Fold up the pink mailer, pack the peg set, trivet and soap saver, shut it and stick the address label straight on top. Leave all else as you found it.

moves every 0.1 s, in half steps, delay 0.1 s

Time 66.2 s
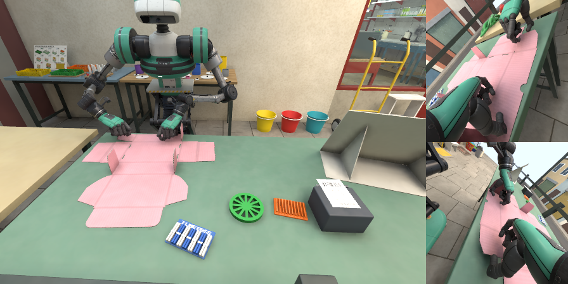C532 R388624464516599495595483475027t516517607i516575607m506544574r490540566l479539560e324581546 L443627465494599492564510576026t516482606i516425607m506457574r490460566l478461560e523596544

R528462500494500474500 Lt505502502
R532466500494500472500 L502524502500500504500
R538472500494500470500t501503499
R540476498494500470500t501501500
R544482498494500472500t500500501
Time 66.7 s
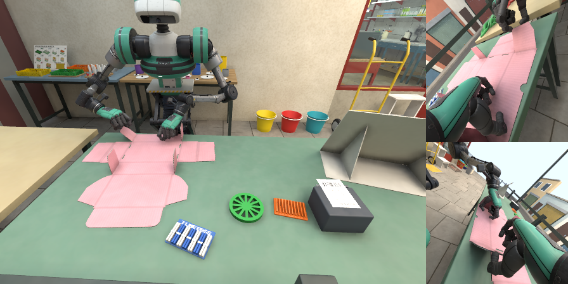C532 R393613464537592490589461477021t517523604i516575607m506544574r490540566l479539560e326583550 L443627465493599492564511576025t516481606i516425607m506457574r490460566l478461560e524595544

R546490498496500478500
R550502498498502490500t499498502
R552512496500502502500t499496502
R550520496504500514500t499495502 Lt503504503
R546526496506500524500t499495502
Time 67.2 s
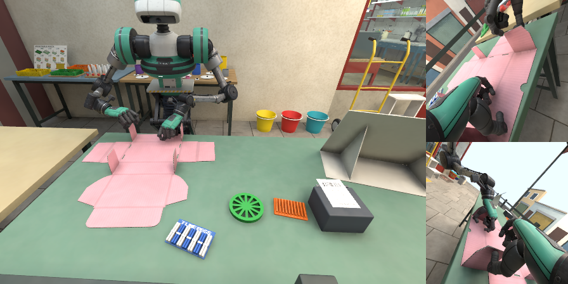C532 R405611464548587487584450478022t517522605i516575607m506544574r490540566l479539560e331588550 L443627465493599492564511576025t517481606i516425607m506457574r490460566l478461560e524595544

R540534496508500530500t499496502
R534538494508502530500t499497501
R526540494508502530500
R518540496508502528500
R512534496506502524500 Lt502504503
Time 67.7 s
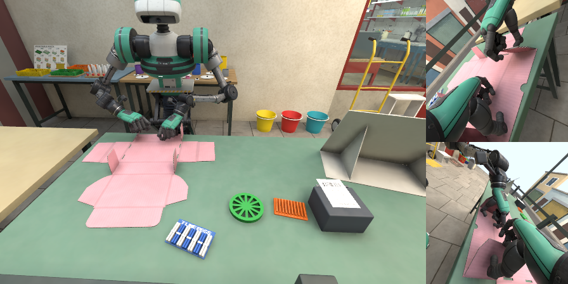C532 R414620464526596493593473475027t515517607i516575607m506544574r490540566l479539560e334589541 L443627465493599492564511576025t517481606i516425607m506457574r490460566l478461560e524595544

R506528498504500518500
R502524498502500510500t501501500
R502520498502500506500
R502512498
hold
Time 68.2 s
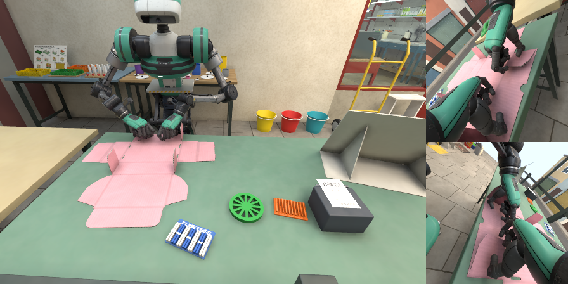C532 R416627464512599497596488474026t516518607i516575607m506544574r490540566l479539560e336589536 L443627465493599492564511576026t516482606i516425607m506457574r490460566l478461560e524595544

Rt501501500
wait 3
R500502496
R502504494
hold
hold
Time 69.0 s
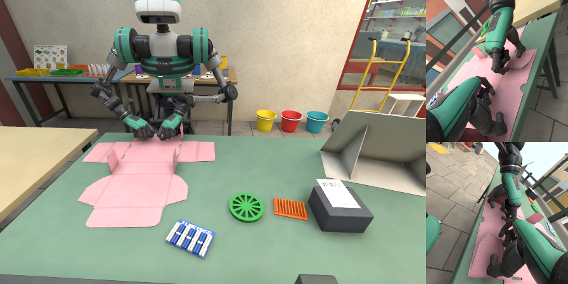C532 R416627464512599497596488474026t517518606i516575607m506544574r490540566l479539560e337590536 L443627465493599492564511576026t516482606i516425607m506457574r490460566l478461560e524595544

hold
R500458498 L500492502
R500414498 L500460502t502503503
R496386494 L498428498
R488390494 L498418496t498498498
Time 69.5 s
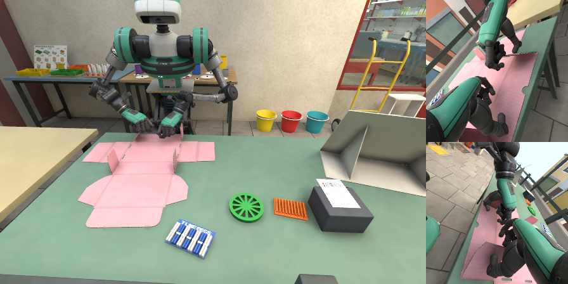C532 R416616464512599497596488474026t517519607i516575607m506544574r490540566l479539560e335588534 L443622465493599492564511576028t518484609i516425607m506457574r490460566l478461560e524595544

R462408482500500502500 L496418490
R432434466t499500500 L492424480t498498498
R408464452 L486432466
R400486450502500500500 L482444452500498500500
R398498448 L478464440
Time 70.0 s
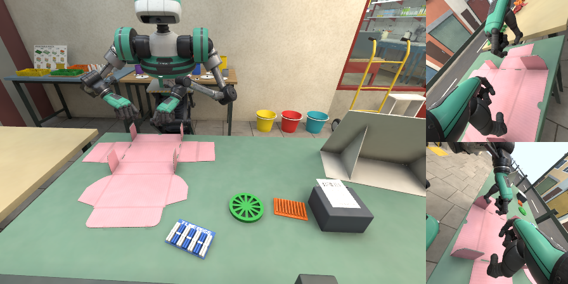C532 R401598456511599496596488475026t516519607i516575607m506544574r490540566l479539560e330581528 L441603460492599492564512576026t516482607i516425607m506457574r490460566l478461560e521594533

R400502448502500502500 L474484430
R400500448 L474504426
R398502448 L476520428
R400512450 L480538442
R406530454 L484552456
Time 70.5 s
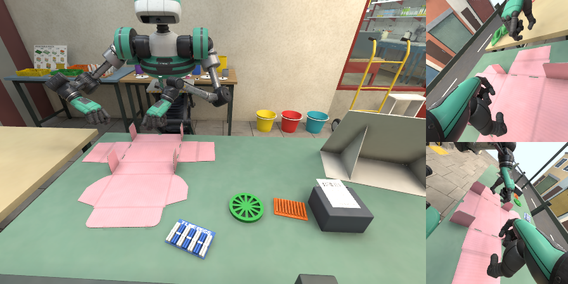C532 R375598442511599497596489474026t516519607i516575607m506544574r490540566l479539560e326575526 L435602443492599492564511576026t516482607i516425607m506457574r490460566l478461560e511591519

R432560466 L490568472
R460590480 L494578484
R484610492 L498584494
R494608498500500502500 L502580498
R500580500 L502564502
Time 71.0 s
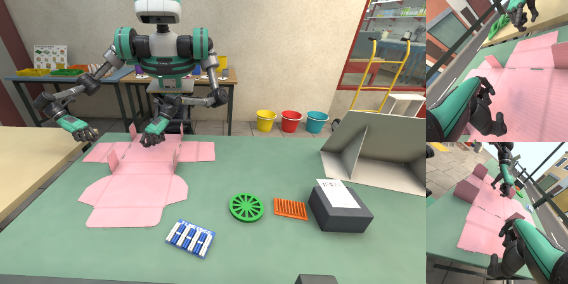C532 R363618436511599498596489474026t516519607i516575607m506544574r490540566l479539560e329576523 L432620437492599492564511576026t516482607i516425607m506457574r490460566l478461560e508593520

R502550502 L500546502
R502532502 L500534502
R502528502 L502534502
R502518498 L502536502t501500500
hold
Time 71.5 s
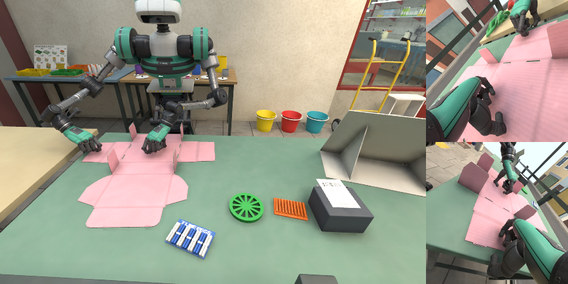C532 R363629437510599497596490474026t516519606i516575607m506544574r490540566l479539560e332580523 L432627437492599491564512576024t515480606i516425607m506457574r490460566l478461560e507595523

R500508494 Lt502502501
hold
Rt500499500 Lt503503502
R508506494
R514504494502498498500 L502532498
R518504494t501500500 Lt503503502
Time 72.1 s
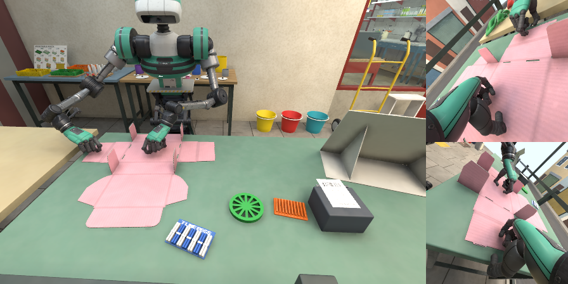C532 R363630436509600497596490474026t516518606i516575607m506544574r490540566l479539560e332580523 L433627437493599491564511576024t515480606i516425607m506457574r490460566l478461560e507594522

R516504496
R514504496 L500532500t503503502
R510504496t501500501
R506504496 Lt503504502
hold
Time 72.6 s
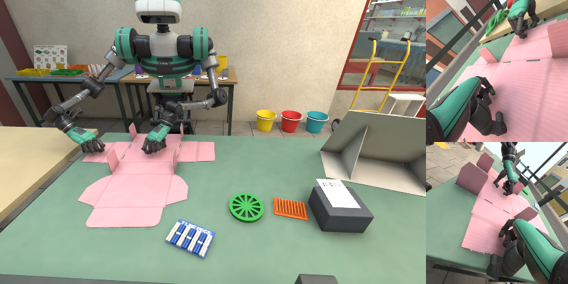C532 R367629436510599497596490475026t517518606i516575607m506544574r490540566l479539560e333580523 L433627437493599492564511576025t516481606i516425607m506457574r490460566l478461560e507594522

Rt500501500
Lt503503502
Rt499501500
R510502498
R516500498 Lt504503502
R516498496t500502500
R512496496
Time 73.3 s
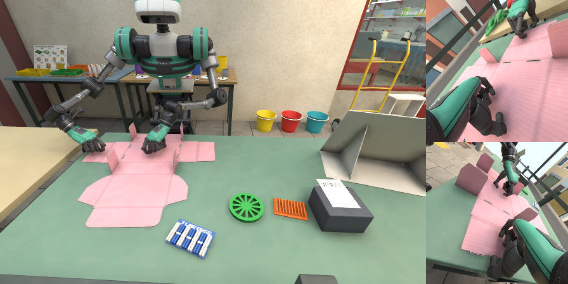C532 R367629436510600497596490475028t515516608i516575607m506544574r490540566l479539560e333580523 L432627437493599492564511576026t516482606i516425607m506457574r490460566l478461560e507594522

R510494496500500498500t501504498
R510490496498500496500t501505497
R510488496498500494500t501506497
R512484496500500492500t501507496
R514480496500500490500t502507496
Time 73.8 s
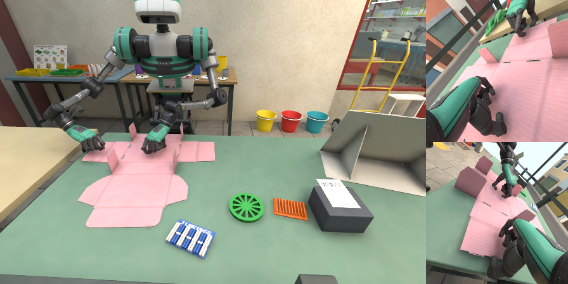C532 R368627436512599496596488475029t516516608i516575607m506544574r490540566l479539560e333580523 L432627437493599492564511576026t516482606i516425607m506457574r490460566l478461560e507594522

R518476496498500486500t502507496 Lt505502502
R526472498496500482500t502507496
R532470498494500476500
R540470500494500472500t502507496
R546476502494500470500
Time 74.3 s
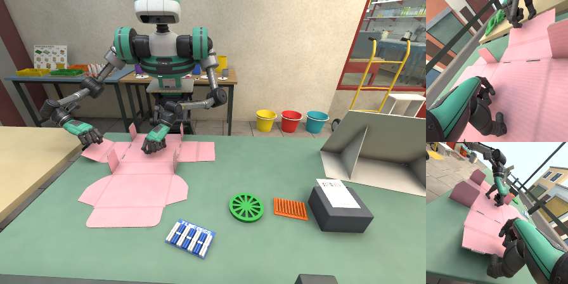C532 R369618436526596492593473476026t517519606i516575607m506544574r490540566l479539560e332581525 L432627437493599492564511576026t515482606i516425607m506457574r490460566l478461560e507594522

R550484504496500474500
R550494506496500478500
R550502506498500486500t502499500
R550508506t503497502 Lt505503503
R548514506504500504500t504495503
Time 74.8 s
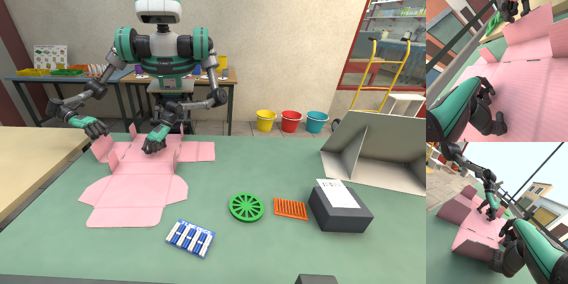C532 R380611437541590488587457478017t516527601i516575607m506544574r490540566l479539560e334584527 L433627437493599492564511576025t517481606i516425607m506457574r490460566l478461560e507594522

R540506500504500510500t502495502
R524504500504500510500t502496502
R510502498t501495502
Rt500495502
Lt504503503
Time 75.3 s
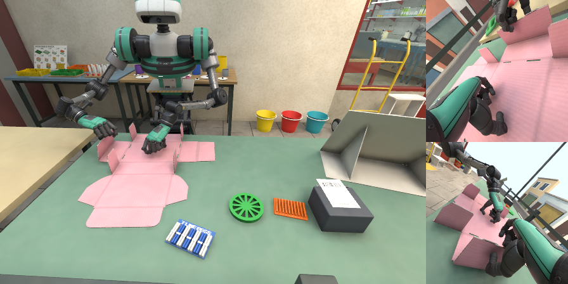C532 R387613439536593491590463477026t519519606i516575607m506544574r490540566l479539560e336585527 L433627437493599492564511576025t517481606i516425607m506457574r490460566l478461560e507594522

R500504496500500500500t499498501
hold
hold
R496502496500500502500t499501500i500497501
R494502496502500504500t498502499i500495500 Lt504504503
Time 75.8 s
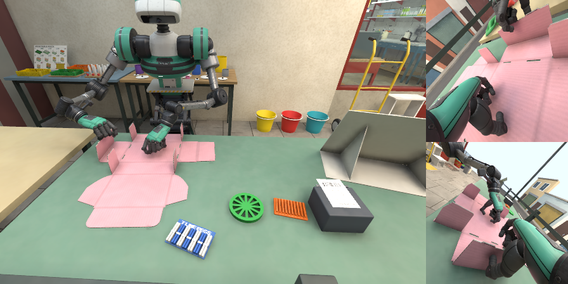C532 R387613439536593490590463477029t518516607i516575607m506544574r490540566l479539560e335585528 L433627437493599492564511576025t517481606i516425607m506457574r490460566l478461560e507594522

R492504496502500504500 Lt503504503
R492504498502500504500i501495500
R492504498502500506500i500495500
R494502498502500506500i501495500
R494502498502500506500i500495500
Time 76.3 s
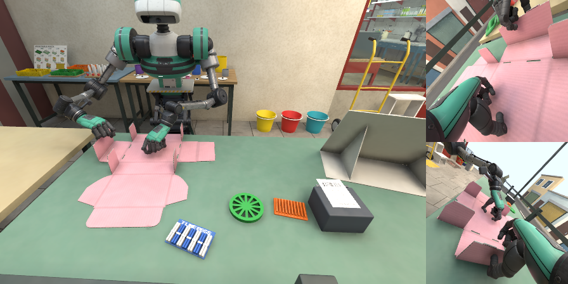C532 R385613439532595491592467477023t516517606i517567608m506544574r490540566l479539560e334584527 L432627437493599492564511576026t516482606i516425607m506457574r490460566l478461560e507594522

R494502498502500504500i500495500
R492502498502500504500i500495500
R492502498502500506500i500495500 Lt504503503
R492502498502500506500i500495500
R494502498502500506500i500495500
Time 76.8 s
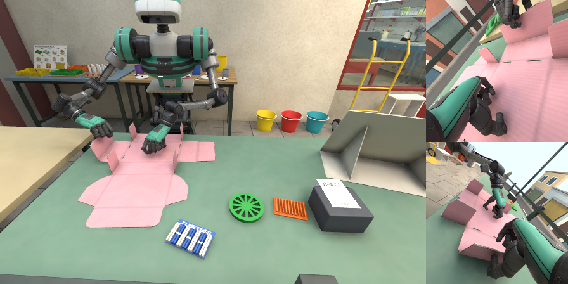C532 R383613440527596492593472476019t516517606i518560608m506544574r490540566l479539560e333583527 L432627437493599492564511576026t516482606i516425607m506457574r490460566l478461560e507594522

R494502498502500506500i500495500
R492502498502500506500i500495500
R492502498502500504500i501495499
R492502498502500504500t501504499i501497497r500500499l500500499
R492502498502500506500t501510498i502493495m500500497r500500497l500500497
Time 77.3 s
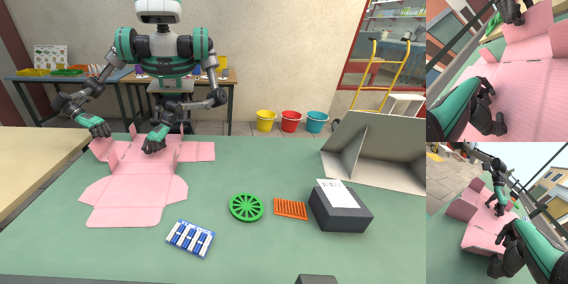C532 R381613440523597494594476476015t516518606i519553608m506544574r490540566l479539560e332582527 L432627437493599492564511576026t516482606i516425607m506457574r490460566l478461560e507594522

R494502498502502506500t501516496i502489492l501500497
R500496498t501514496i502490493m500500497r500500497
R508486496502500502500t501513496i502489494m500500497r500500497l501501497
R524470496504500508500t502515494i502488493m500500497 Lt504502503
R538460494504500514500i503486491m500500497r500500497l500500498
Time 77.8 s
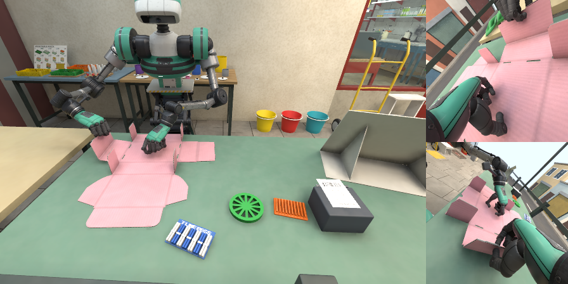C532 R381611441519598495595480475000t517531607i520547605m506544569r490540562l479540556e331581527 L432627437493599492564511576026t516482606i516425607m506457574r490460566l478461560e507594522

R552458492506500522500t503513491i504485488m500500497r500500497l500500498
R560462492508502526500t503513490m500500497l500500498
R568470490508502530500m500500497r499501497l500501498
R570478490508502530500
R572488490508502532500m500501498l500501499
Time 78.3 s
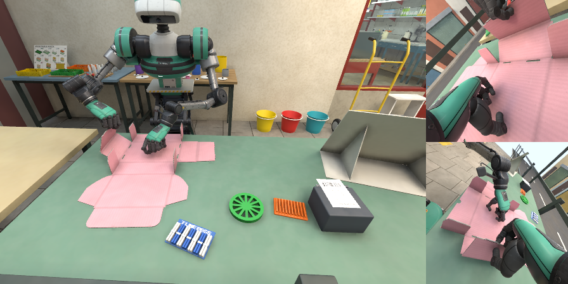C532 R393602441497600501597503475000t516532608i520548607m507544565r490541557l479540552e335577517 L432627437493599492564511576025t516481606i516425607m506457574r490460566l478461560e507594522

R572498490508502532500
R568508488508502530500i504484485r500502499l500501499
R560512488508502526500
R538510488506502516500
R516508488 Lt505503504
